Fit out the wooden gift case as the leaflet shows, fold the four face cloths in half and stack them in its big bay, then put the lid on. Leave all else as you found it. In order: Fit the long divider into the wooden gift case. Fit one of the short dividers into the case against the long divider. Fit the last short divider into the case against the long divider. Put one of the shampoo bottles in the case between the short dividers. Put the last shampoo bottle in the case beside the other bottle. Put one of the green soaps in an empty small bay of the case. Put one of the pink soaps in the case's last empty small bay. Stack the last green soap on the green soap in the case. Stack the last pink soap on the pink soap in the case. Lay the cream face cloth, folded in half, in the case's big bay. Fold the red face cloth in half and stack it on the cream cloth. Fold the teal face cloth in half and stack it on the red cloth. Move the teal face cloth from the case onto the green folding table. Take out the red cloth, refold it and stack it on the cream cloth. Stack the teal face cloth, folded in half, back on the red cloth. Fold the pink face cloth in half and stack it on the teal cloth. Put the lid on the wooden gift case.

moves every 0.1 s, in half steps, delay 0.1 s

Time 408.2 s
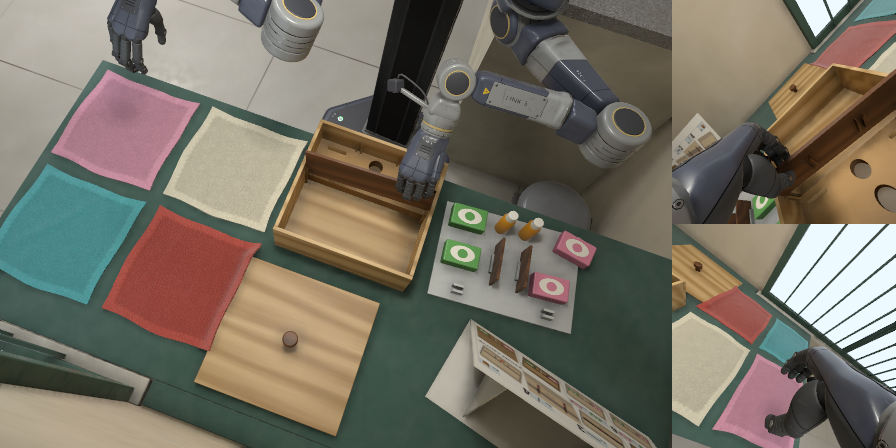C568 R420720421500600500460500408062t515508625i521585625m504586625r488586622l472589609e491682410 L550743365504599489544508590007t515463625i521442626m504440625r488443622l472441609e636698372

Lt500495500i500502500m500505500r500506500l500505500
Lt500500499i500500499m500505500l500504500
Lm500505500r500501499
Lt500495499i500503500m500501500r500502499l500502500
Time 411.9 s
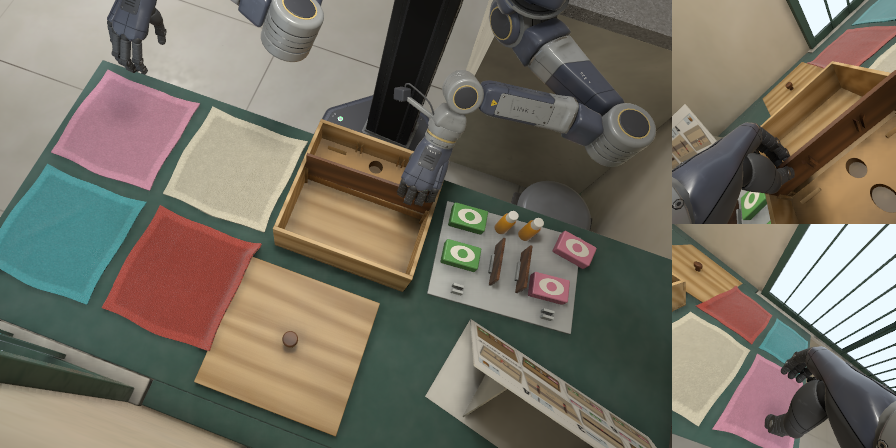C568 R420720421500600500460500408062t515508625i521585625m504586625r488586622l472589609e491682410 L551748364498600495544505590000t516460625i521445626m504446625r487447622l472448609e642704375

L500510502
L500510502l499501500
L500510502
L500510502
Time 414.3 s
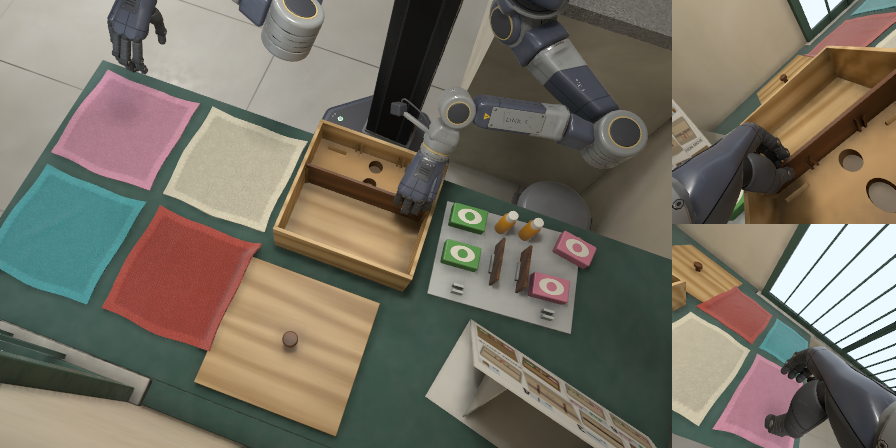C568 R420720421500600500460500408062t515508625i521585625m504586625r488586622l472589609e491682410 L551760364497600495543506590000t515460625i522445626m503446625r487447622l472449609e642710377

hold
hold
hold
Li497523488l501502499
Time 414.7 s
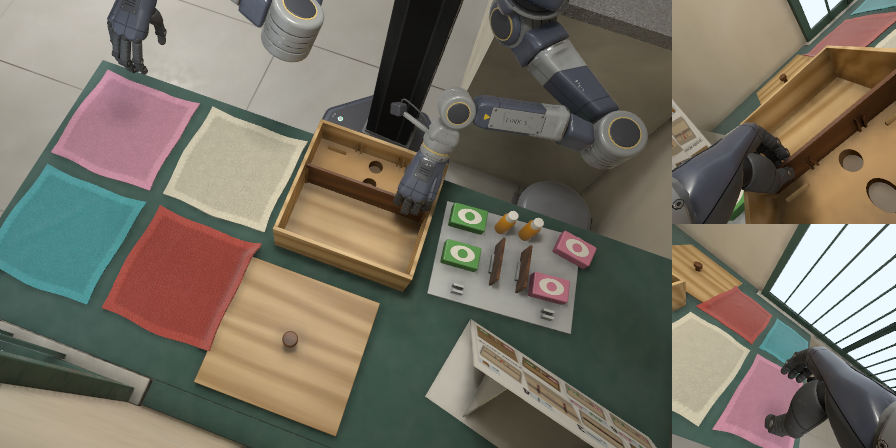C568 R420720421500600500460500408062t515508625i521585625m504586625r488586622l472589609e491682410 L551760364497600496543505590000t515460625i522445626m503446625r487447622l472449609e642710376

hold
Lt501480492i498512495m501504498r501502499l501501500
Lt500499500i499500500m500500501r500500501l501500500
Lt500501500i500498500m500498500r500498500l500498500
Lt500502500i501497500m500497500r500497500
Lt500503499i501497500m500496499r500496500l501497500
Lt500508499i500493500m500493500r500492500l500490500
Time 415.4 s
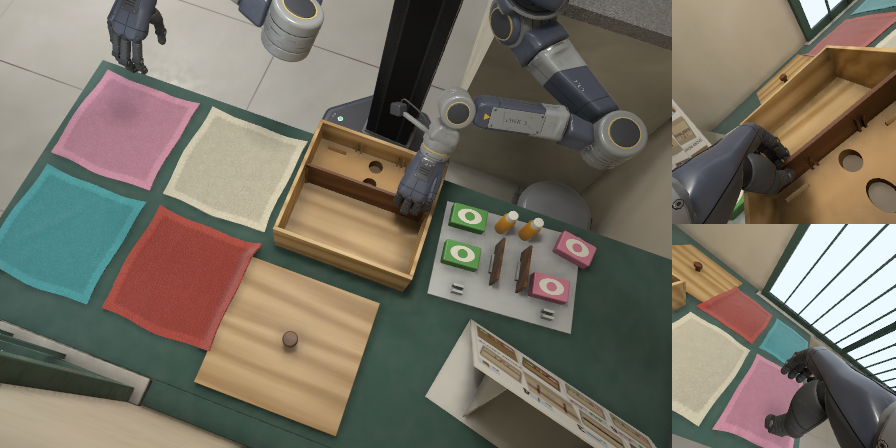C568 R420720421500600500460500408062t515508625i521585625m504586625r488586622l472589609e491682410 L551760364497600496543505590005t515463625i522442626m504443625r487445622l472447609e642710376

Lt500512499i499490500m500490500r500492499l500486500
Lt500509500i499493500r500492499l500489500
Lm500496500r500494500l500492500
Lt500501500
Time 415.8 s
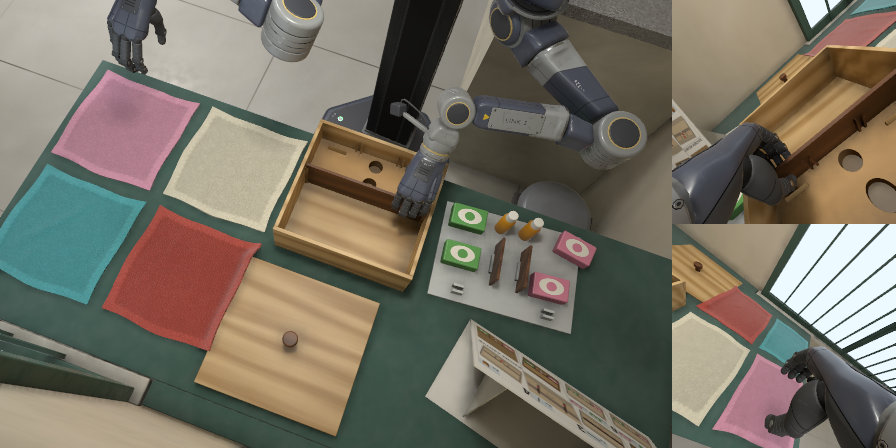C568 R420720421500600500460500408062t515508625i521585625m504586625r488586622l472589609e491682410 L551760364497600496543505590025t515473624i521433626m503433625r487436621l472434609e642710376

Ll500498500
hold
L502490502
L502472502
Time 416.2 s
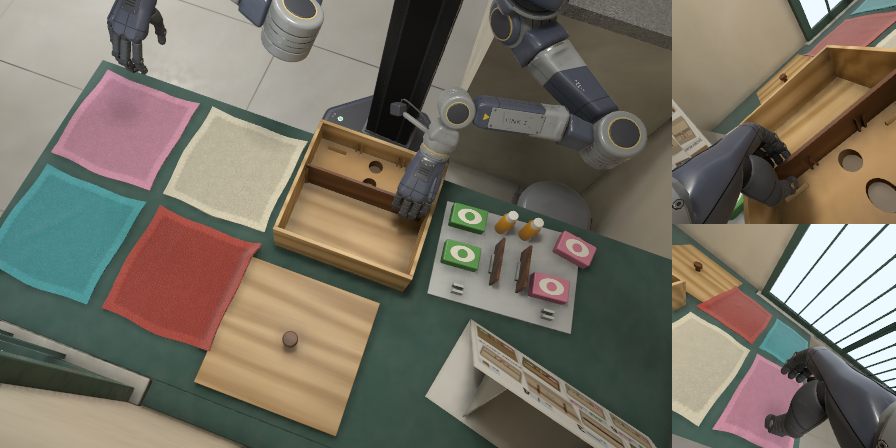C568 R420720421500600500460500408062t515508625i521585625m504586625r488586622l472589609e491682410 L551759364497600496543505590025t515473624i521433626m503433625r487433622l472431609e642710376

L502454502
L500438502
L506438500500504500500e510464502
L514448494500512500500
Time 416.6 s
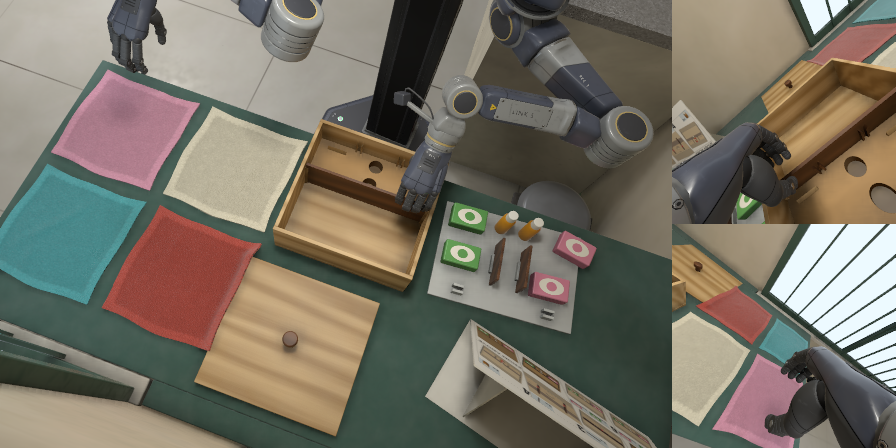C568 R420720421500600500460500408062t515508625i521585625m504586625r488586622l472589609e491682410 L552748364497600496544505590025t515473624i521433626m503433625r487433622l472431609e643704376

L526466489500522500500
L538488483500530500500
L544500481500532500500
L544502479500534500500
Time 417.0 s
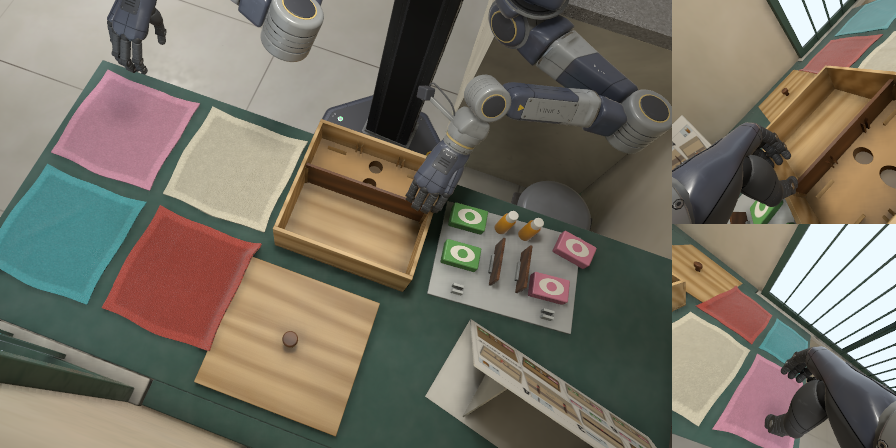C568 R420720421500600500460500408062t515508625i521585625m504586625r488586622l472589609e491682410 L559744360496600496561505579025t515473624i521433626m503433625r487433622l472431609e656704386

L544502479500536500500
L544504479500536500500e541512553
L544504479500536498500
L544502479500536498500
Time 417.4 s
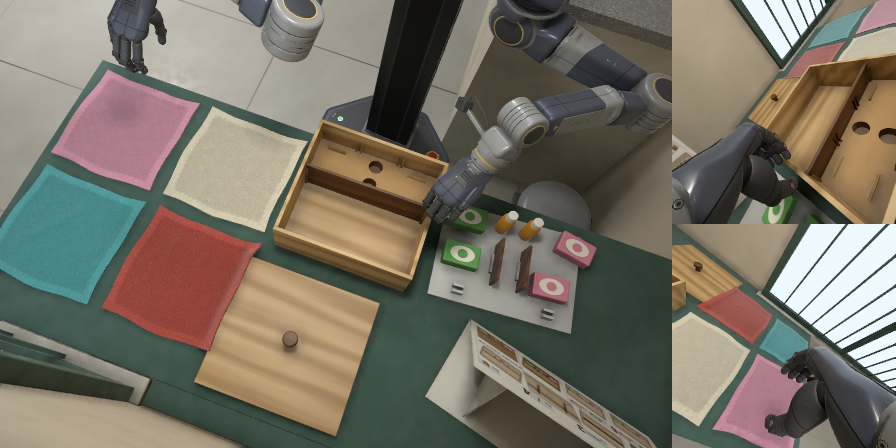C568 R420720421500600500460500408062t515508625i521585625m504586625r488586622l472589609e491682410 L569745355496600498580505560025t515473624i521433626m503433625r487433622l472431609e665707398

L544502479500534500500
L544502479498534500500
L542502479498536498500
L542502479500536498500e498514500
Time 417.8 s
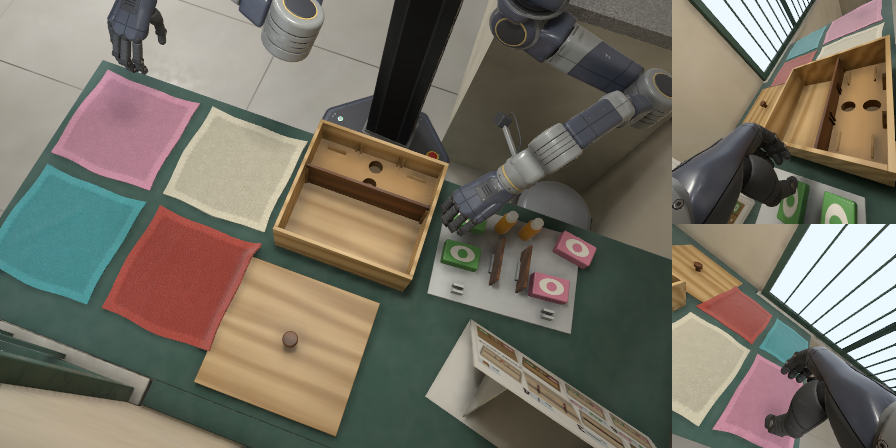C568 R420720421500600500460500408062t515508625i521585625m504586625r488586622l472589609e491682410 L578745350496600498593505538025t515473624i521433626m503433625r487433622l472431609e667713402

L542502479500536500500e496508496
L544502479500536500500
L544504479500536498500
L542504481498536498500
